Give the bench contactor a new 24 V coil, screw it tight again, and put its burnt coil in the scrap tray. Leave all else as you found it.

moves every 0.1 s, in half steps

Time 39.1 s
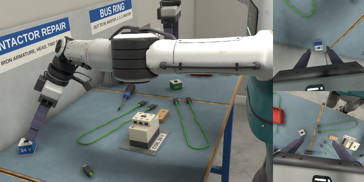C524 R528576493500600500475500403128e580521545 L419605426446584492515500401070e501537373

hold
L491514499
L482528497500502500500
L477540494
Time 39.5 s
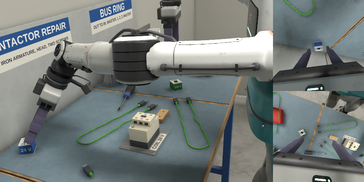C524 R528576493500600500475500403128e580521545 L418608426446584492515500401070e501539374

L475540495
L480536496
L485524498500502500460
L492512500500500500460
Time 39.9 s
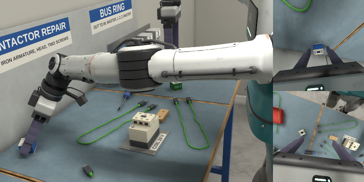C524 R528576493500600500475500403128e580521545 L413615425446584493514500401070e502545379

L498504501500500500460
hold
L499500498500500500460
L500500500500500500460
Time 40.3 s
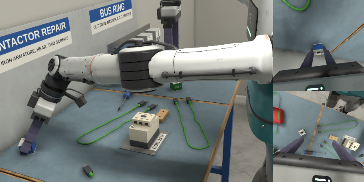C524 R528576493500600500475500403128e580521545 L413616425446584492514500401041e503545379

hold
hold
hold
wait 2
L502476499
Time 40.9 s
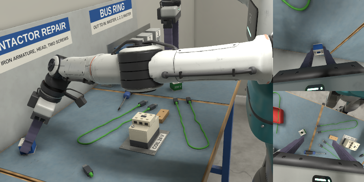C524 R528576493500600500475500403128e580521545 L413616425446584492514500401041e503545379

L509452501
L533440505500506500500
L561444508499516498500
L586464509499524498500
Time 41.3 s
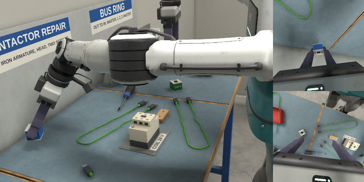C524 R528576493500600500475500403128e580521545 L422604427446584497506500400041e500537369

L605488514499528498500
L615500515499530498500
L620502517499532496500
L622502517499534498500
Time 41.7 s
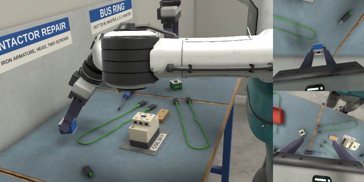C524 R528576493500600500475500403128e580521545 L448603430447584509482500402041e499532353

L622502517500534500500e505482456
L616510517500532500500
L605520514500530500500
L570538510500520500500
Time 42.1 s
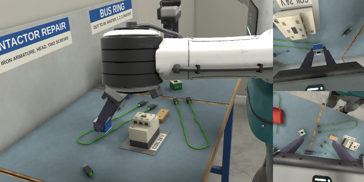C524 R528576493500600500475500403128e580521545 L471606433450584522460500408041e500530346

L528556504
L507554502
L501534502
L500516500
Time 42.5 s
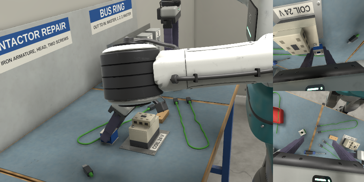C524 R528576493500600500475500403128e580521545 L473616433450584522459500409041e500536347

hold
hold
L500502500500500500521
hold
hold
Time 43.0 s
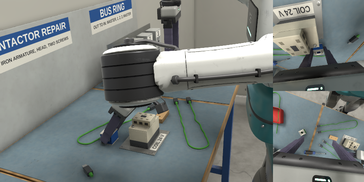C524 R528576493500600500475500403128e580521545 L473616433450584522459500409057e500536347

hold
R498500501500502500460 L500498500
R483504505500518500460 L500480500
R460510514502540499460 L500454500500500500508
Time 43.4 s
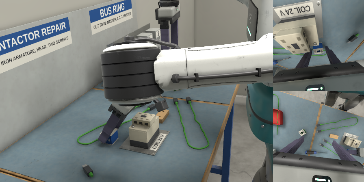C524 R525577493500600500466500406118e579521545 L473613433450584522459500409070e500536347

R439514521502560499500 L502424501501502498500
R428516524502574501460 L505398503502502493500
R424516525505580503460e460494479 L517384509503504482500
R422516526505580503460e457494476 L531384518506506471500
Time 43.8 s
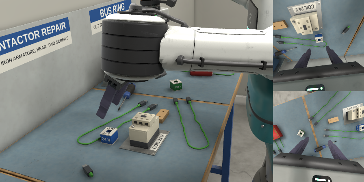C524 R510580499501600502421502439083e571520541 L476591435459587525457506410070e501525343

R420516527503580503460e456492472 L539384524510508464500
R420518527503580503473e455496470 L543386524509508460500
R422526526505580503500 L545384524508508458500
R424538525506578505500 L546384526510510457500
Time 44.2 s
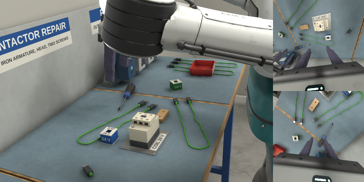C524 R493585505502600504400503495044e560520535 L485565440488594533456525413070e503516344

R436558522504564505500 L545386524508510458500
R453580517503548503500 L542390523507508460500
R472578511501528504500 L535412519505506469500
R489560504501510504500 L525440513504504478500
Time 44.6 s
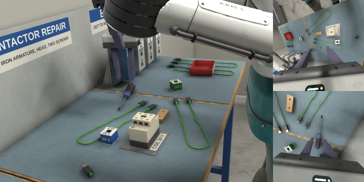C524 R484600508502600505403501526045e553526530 L493543444514592538460540418070e504511352

R498534501 L514468506502502487500
L505490503
L500500500
hold
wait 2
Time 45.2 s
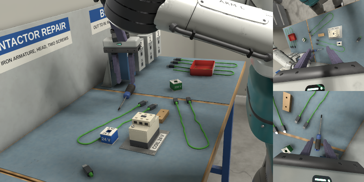C524 R484603508501600506403500525045e553528530 L494540445518591538461542418070e504510354

R500518500500498500500
R498538501
R498554501500498500500
R500558500500496500500
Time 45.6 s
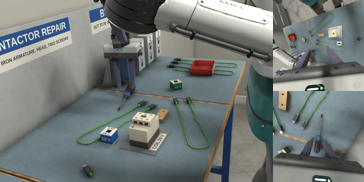C524 R483610508501600506403500524045e552532530 L494541445518591538461542418070e504510354

R500550500
R500534500500500500460
R500516500500500500460
R500504500500500500460
